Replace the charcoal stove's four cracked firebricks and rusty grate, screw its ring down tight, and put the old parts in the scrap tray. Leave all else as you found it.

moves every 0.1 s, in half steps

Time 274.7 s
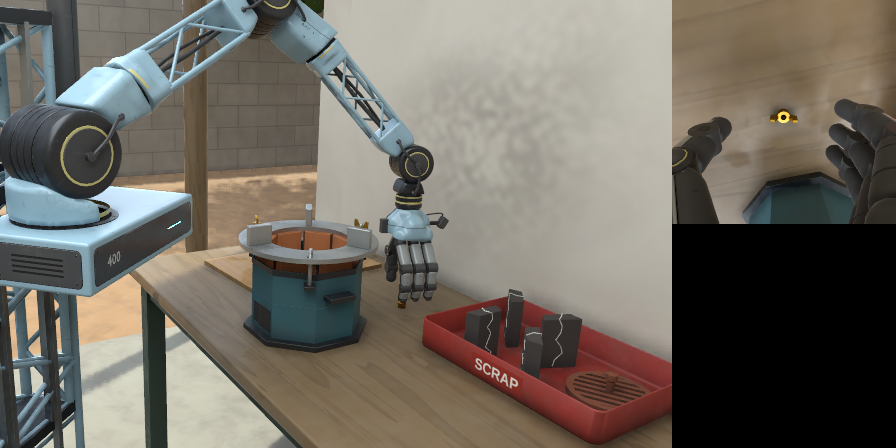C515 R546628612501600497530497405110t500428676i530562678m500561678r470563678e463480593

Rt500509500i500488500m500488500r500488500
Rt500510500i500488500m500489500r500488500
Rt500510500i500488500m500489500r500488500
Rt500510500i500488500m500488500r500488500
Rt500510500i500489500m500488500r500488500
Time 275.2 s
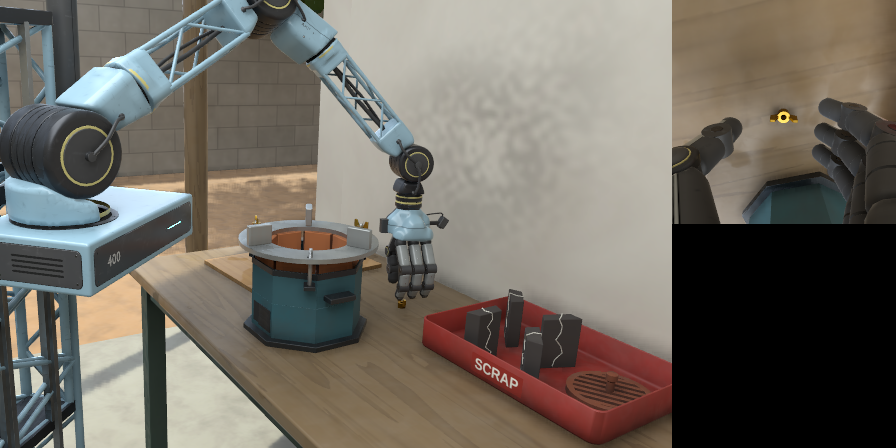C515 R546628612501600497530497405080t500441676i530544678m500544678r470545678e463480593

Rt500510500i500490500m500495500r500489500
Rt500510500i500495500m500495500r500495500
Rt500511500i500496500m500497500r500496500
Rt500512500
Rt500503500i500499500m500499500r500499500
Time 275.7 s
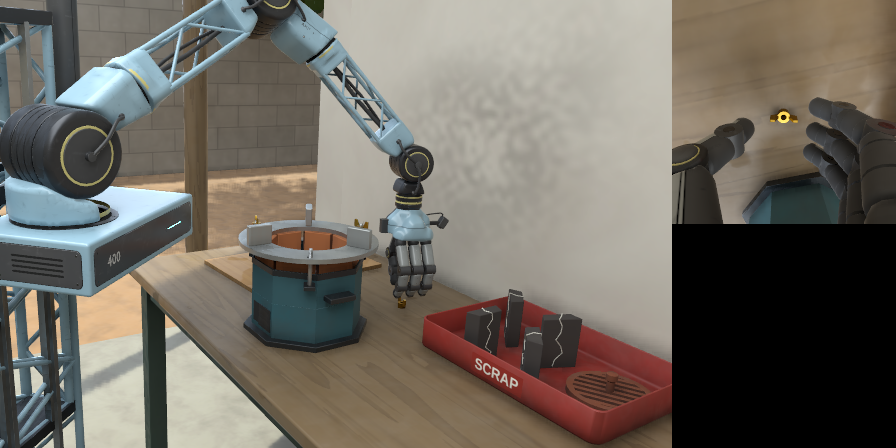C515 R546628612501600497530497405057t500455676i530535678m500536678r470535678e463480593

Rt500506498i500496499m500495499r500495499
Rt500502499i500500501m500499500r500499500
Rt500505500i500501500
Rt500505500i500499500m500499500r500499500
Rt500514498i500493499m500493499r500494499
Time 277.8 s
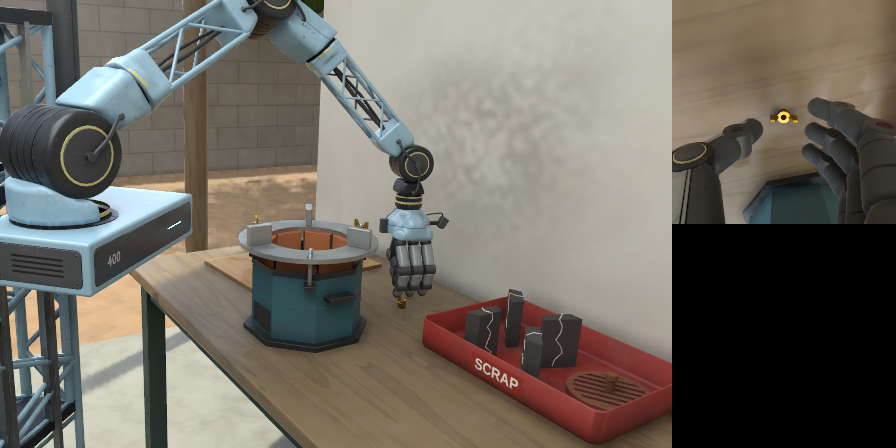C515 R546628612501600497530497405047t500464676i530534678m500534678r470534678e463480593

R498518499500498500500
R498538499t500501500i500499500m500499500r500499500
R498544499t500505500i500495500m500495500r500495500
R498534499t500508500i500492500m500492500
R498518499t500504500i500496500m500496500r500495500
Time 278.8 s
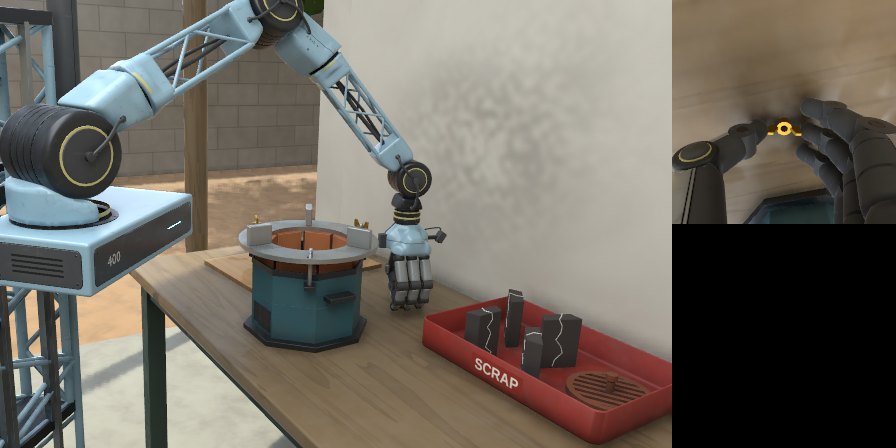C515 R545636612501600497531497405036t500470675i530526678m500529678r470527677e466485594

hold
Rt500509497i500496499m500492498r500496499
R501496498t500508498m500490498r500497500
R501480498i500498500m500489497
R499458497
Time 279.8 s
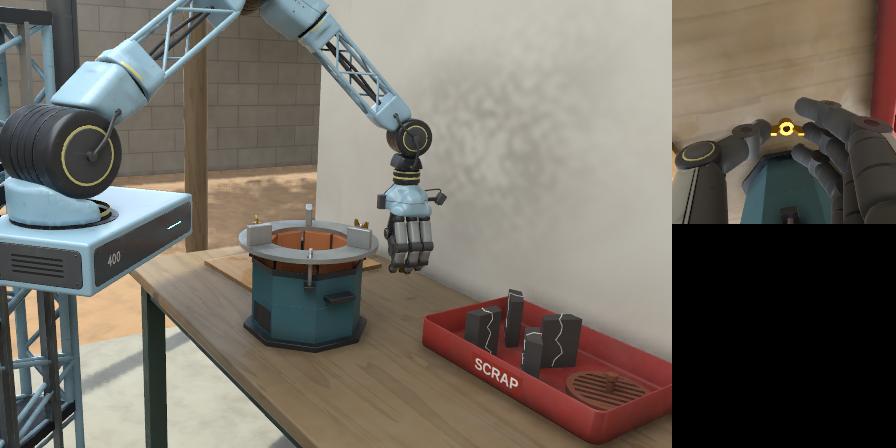C515 R543610608501600497533497406033t500474675i530520676m500530679r470521677e456467588

R471384466499494502500m500487497r500499500
R465388456499494502500
R457396445499492502500
R446412432497490501500
R438428421497488501500
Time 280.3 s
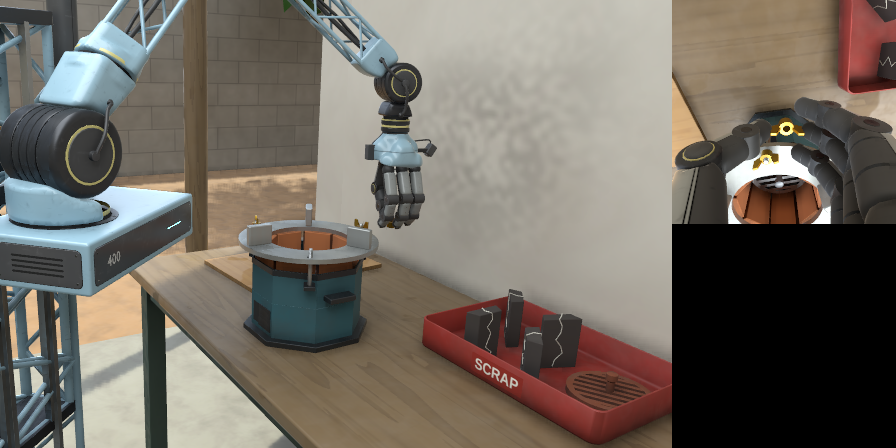C515 R533583596502600497539497408033t500474675i530520676m500530679r470520677e441446573

R429446413499488502500
R425458407499486502500
R422472405499486502500t500507499
R420482404499486502500
R420492404497486501500
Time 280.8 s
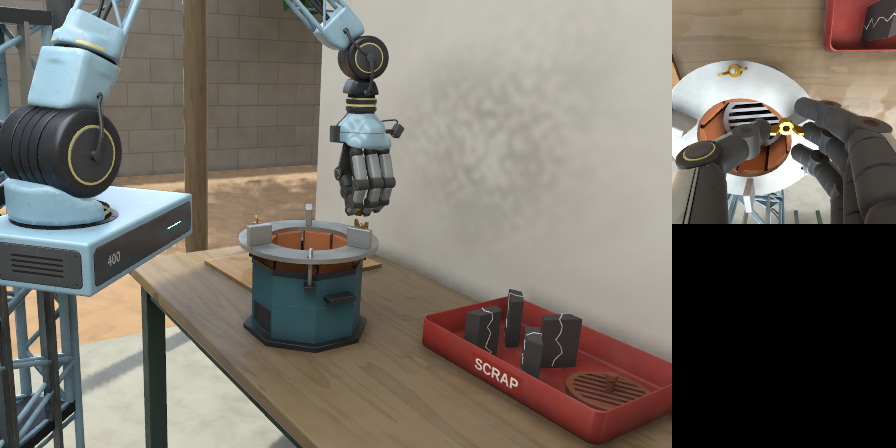C515 R513573572502600498550497414033t500474676i530520676m500530679r470520677e426429550

R420498404497486501500t500507498i500501500m500490497r500501500
R420504409498486504500t500505499m500491498
R428512415498488504500t500503499i500502501r500502501
R448520437499492502500i500502501m500492498r500502501
R468522462497494501500t500503499i500502501e491496491
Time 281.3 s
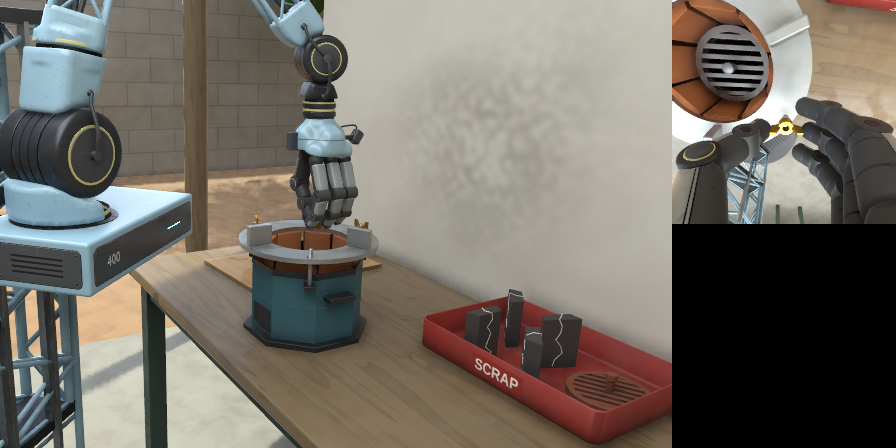C515 R494575550502600498559497420034t500473676i530521677m500530679r470522677e416422531

R486516483t500503499
Rr500501500
Rm500491498
hold
Rt500505499m500491498r500499500
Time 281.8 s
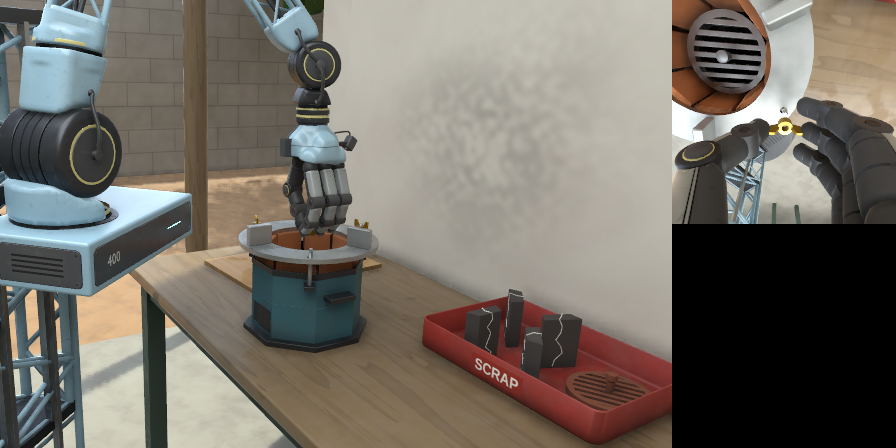C515 R493577548502600497561496420034t500472676i530522678m500529678r470523678e416422532

R503510499t500506499i500499500
R503522499t500507498m500491498
R502526501
R502520501t500505498m500492498
R501512498t500504499i500501500r500501500
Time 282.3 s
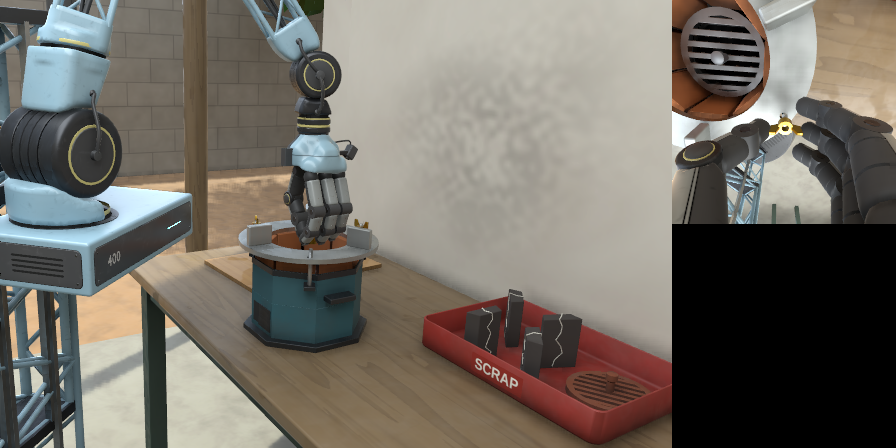C515 R493581548502600497561496420033t500473676i530521677m500529679r470522677e420423536

R500506500t500503499m500493498
hold
Rt500504499m500492498
Rt500506499m500491498r500499500
Rt500507498i500499499
hold
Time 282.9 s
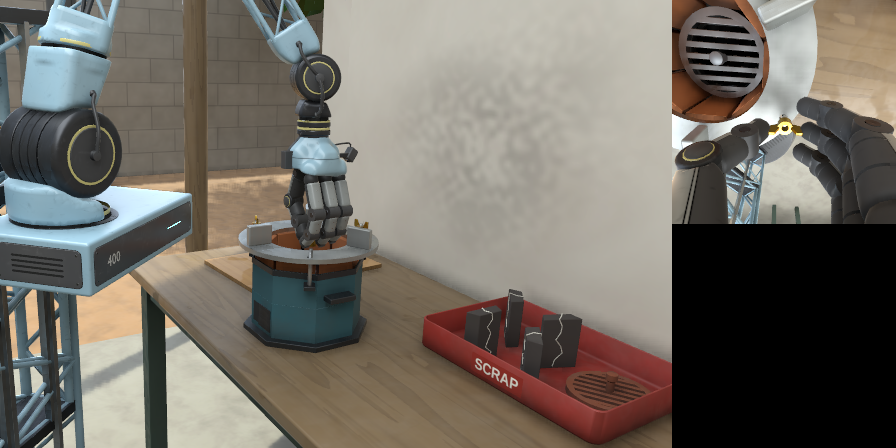C515 R493582548502600497560496420033t500472676i530522677m500529679r470522678e420424537

R499502497i500499500
R499504497t500506499
R499506497
R498506499t500505499m500492498
R498506499t500504499i500501500r500501500
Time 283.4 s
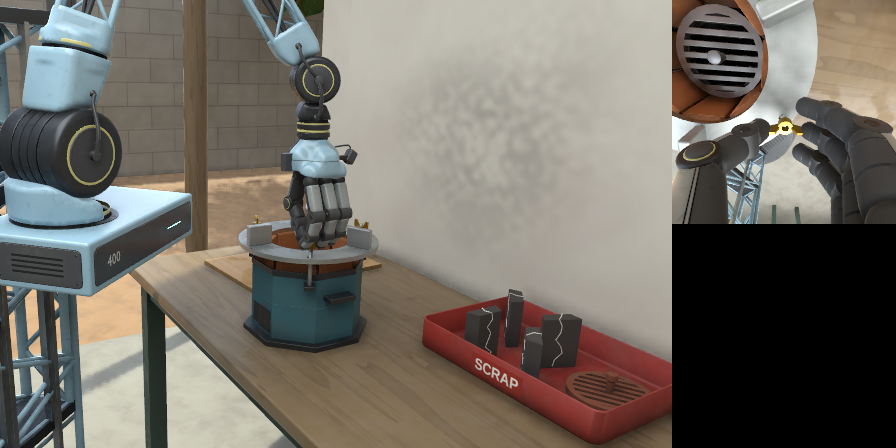C515 R493583548502600497560496420033t500472676i530521677m500529679r470522677e421424537

R498506499t500503499i500502500m500493498
R500506500t500502499r500502500
R500506500m500494498
Rt500504499m500493498
Rt500507498i500499500m500492498r500498500
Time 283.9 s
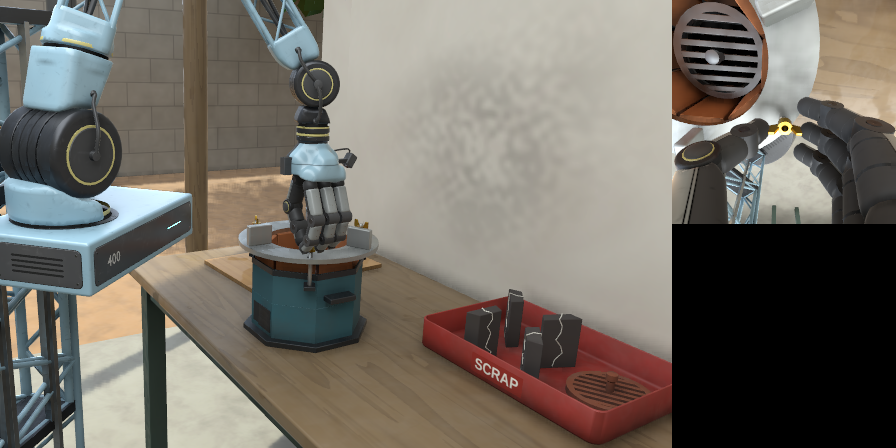C515 R493585548502600497561496420034t500471676i530523677m500529678r470524678e422424538

Rt500510497i500497499m500490498r500497499
Rt500511497
Rt500509498
R500504500t500507498m500490498
R500510500t500505499i500501501m500491498r500500501
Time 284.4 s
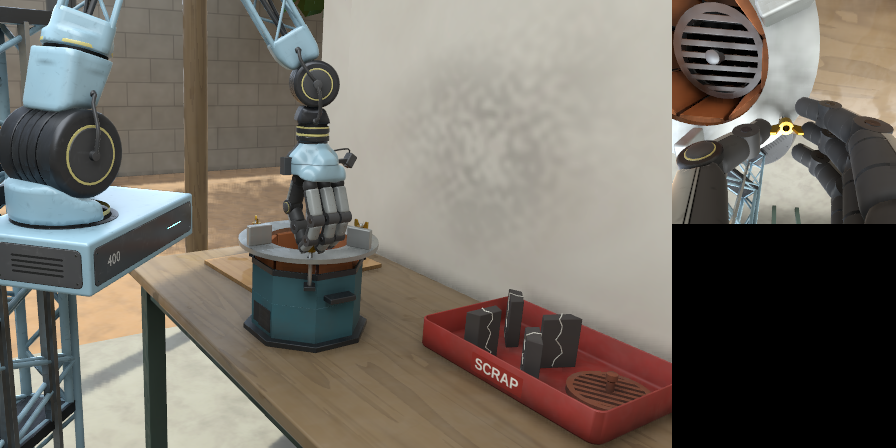C515 R493585548502600497560496420033t500474676i530520676m500530679r470521677e422425539

R501512498t500503499r500501501
R501510498t500502499m500494498
R500506500t500501500i500499500m500498500r500500499
Rt500501500i500499499m500501500
Ri500500499m500502500r500500499
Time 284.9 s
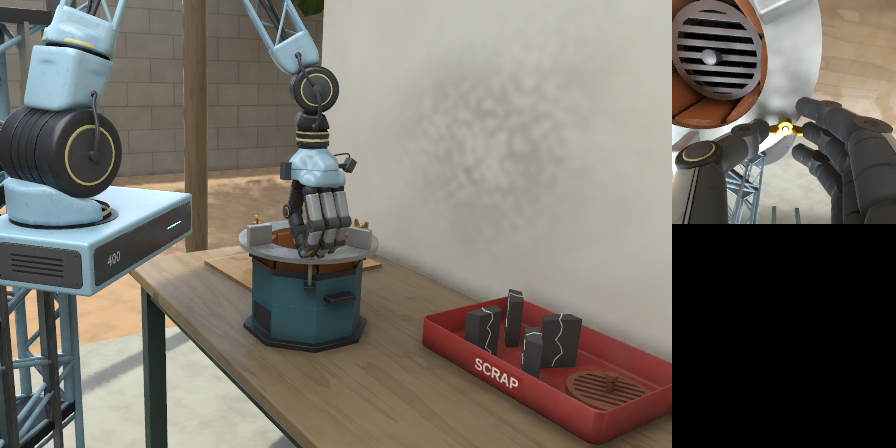C515 R493587548502600497560496420036t500472676i530521677m500531679r470521676e424425540

Rt500500499i500501499r500501500
Ri500502500m500502500r500502500
Rt500497499i500504500m500503500r500504500
Rt500493500i500509501m500506500r500508501
Rt500491500i500510501m500504499r500509501
Rt500494500i500508501m500501499r500508501
Rt500498500m500498499
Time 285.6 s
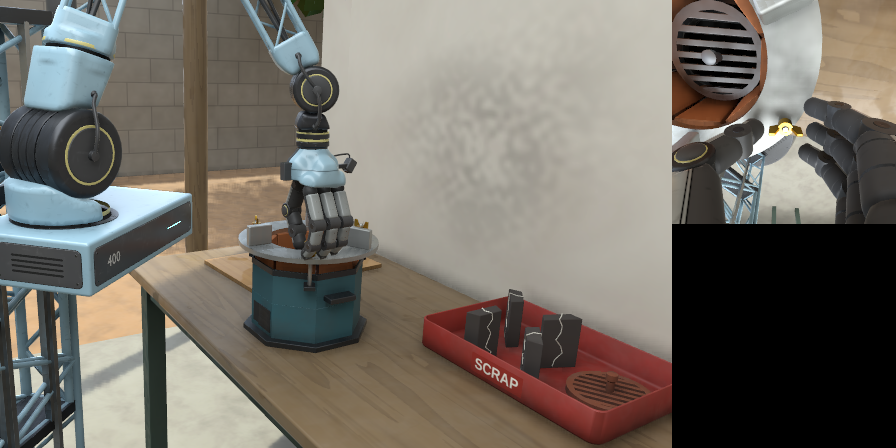C515 R493587548502600497560496420048t500464676i530531677m500536678r470531677e424425540

Rm500498500
R497498496
R491492484
R485488469
R495490459
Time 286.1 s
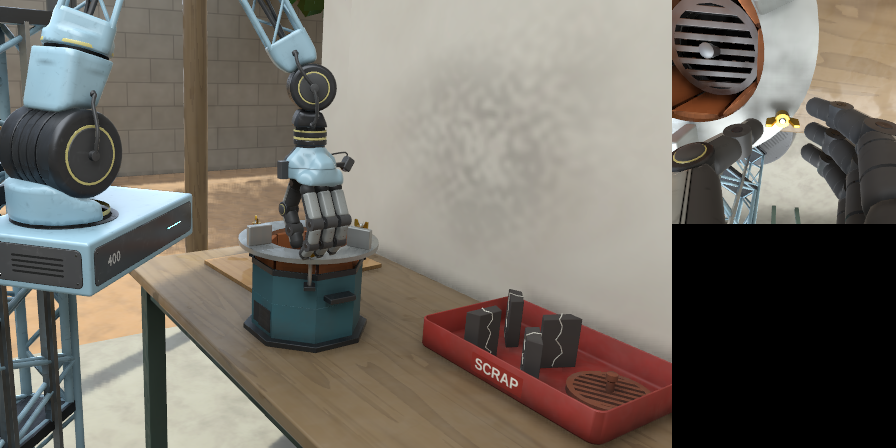C515 R492586546502600497560496420047t500464676i530532678m500534678r470533678e422424537

R510494460
R517498493500496500500i500501500
R515500526500492500500
R521500537500490500500
R537500529500490500500
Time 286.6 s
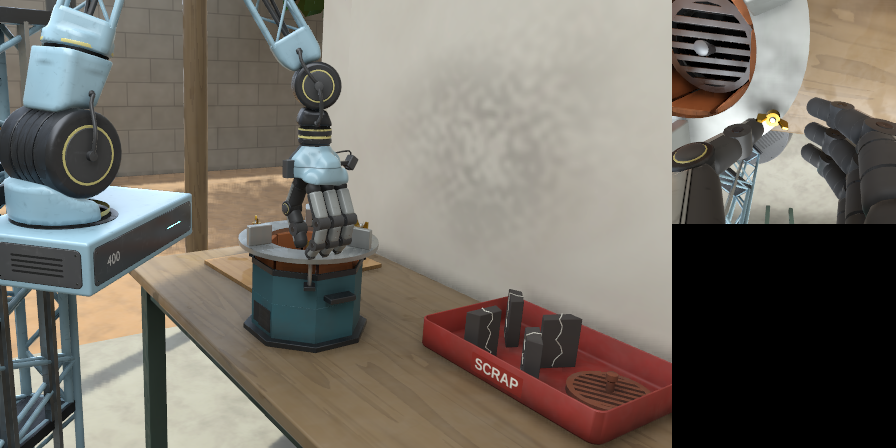C515 R495585545502600497564496423046t500464676i530533678m500534678r470533678e424425537

R546500511500492500500
R545502493500492500500
R534502475500490500500t500501500
R523500462501490498500
R502500458501490498500
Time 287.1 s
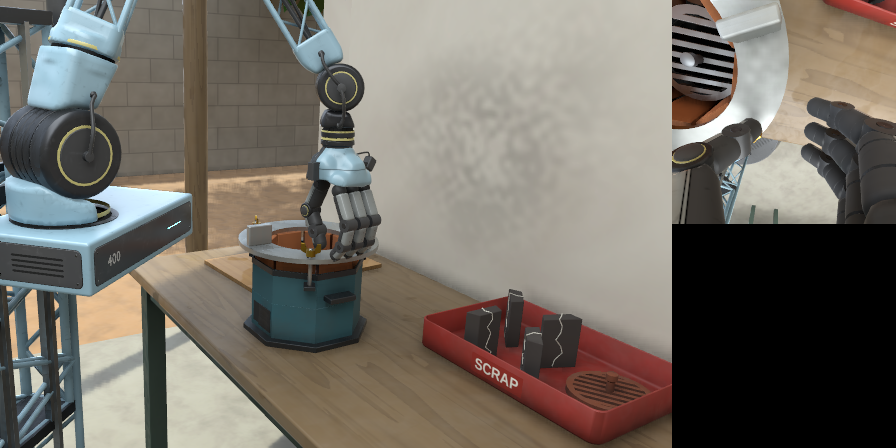C515 R505585542502600497571497429048t500462676i530533678m500534678r470533678e430427539

R483500459500490500500t500503500
R466500470500490500500t500504500
R458500486500490500500
R455500507500490500500e471492491
R463502526500490500500t500498500
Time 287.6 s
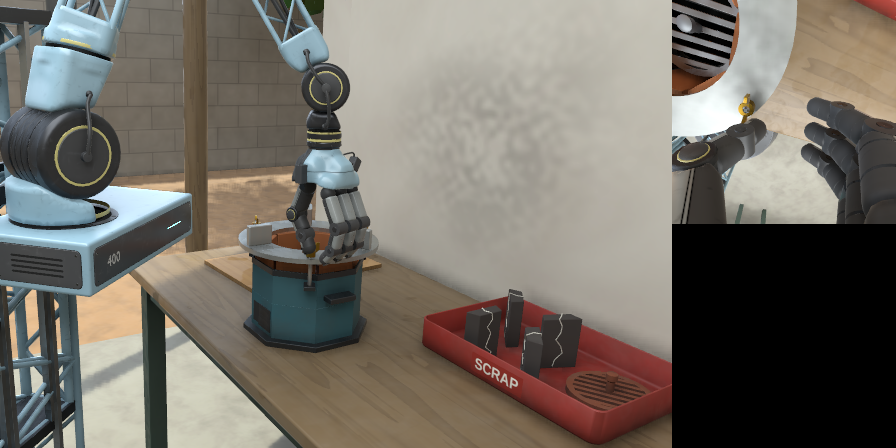C515 R498585537503600498576497436042t500468676i530533678m500534678r470533678e426424534

R478502540499490502500t500497500
R494500545499490502500t500496500
R515500544500490500500t500495501
R530500537500490500500t500495501
R543502517500490500500
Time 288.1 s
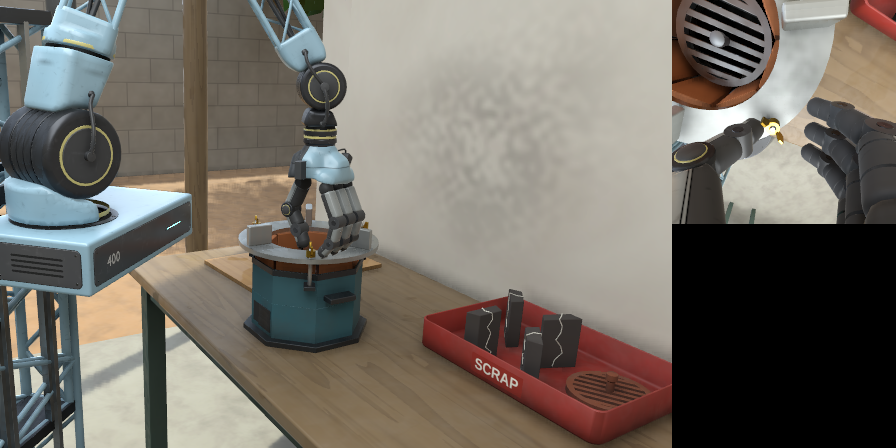C515 R498585547503600498582497443047t500464676i530533678m500534678r470533678e426425538

R548502499500490500500
R538500480501492498500
R525500466501492498500t500502499
R509500459500490500500t500504499
R492500459500490500500t500505499
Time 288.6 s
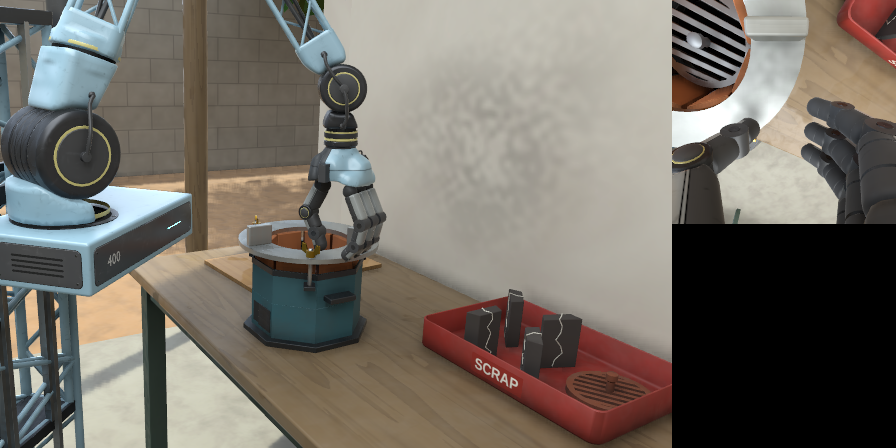C515 R506586543503600498587496450049t500461676i530533678m500534678r470533678e432427538

R471500466500490500500t500504499
R459500480500490500500
R456502501500488500500
R458502518500488500500
R469500536500490500500t500497501
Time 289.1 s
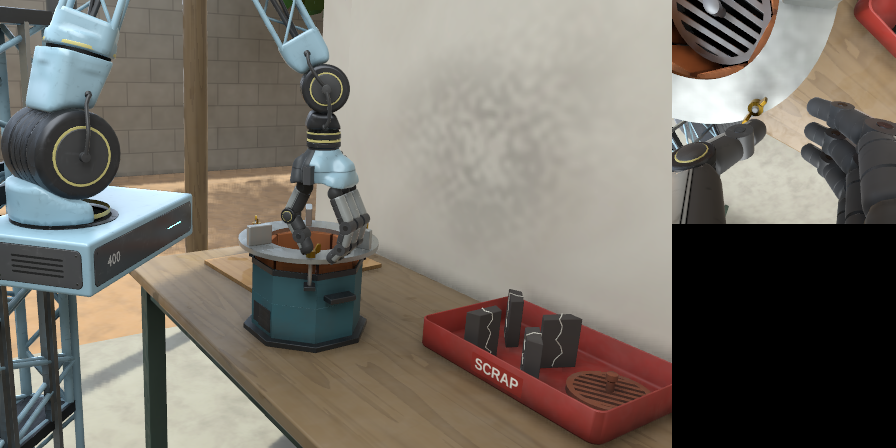C515 R498586540503600499591496458043t500468675i530533678m500534678r470533678e427424532

R487500545499490502500
R508502548499490502500t500496502
R525502541500492500500t500496501
R538500523500492500500
R545500506500490500500
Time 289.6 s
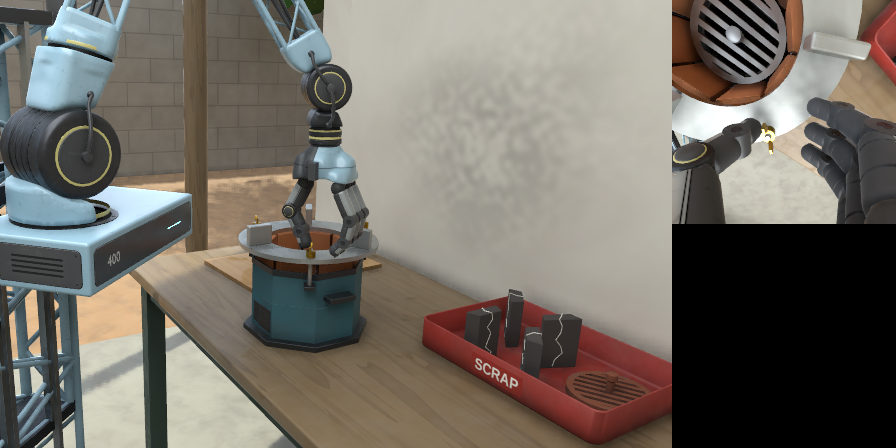C515 R500586550503600498594497466049t500462676i530533678m500534678r470533678e428426537

R543500487501490498500t500501500
R533500472501490498500t500503500
R515500460502490501500
R496500457502490501500t500505500
R475500462500490500500t500504499
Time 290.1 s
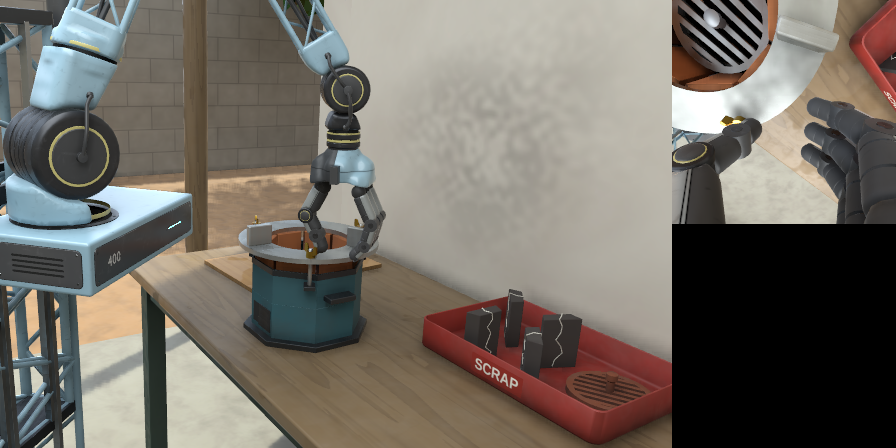C515 R507586543503600500597497475047t500464676i530533678m500534678r470533678e433427535

R461500475498490499500
R455502494498490499500
R457502513500490500500
R465502531500490500500t500497501e478496506
R478500540500490500500t500500501i500499501m500498500r500499501
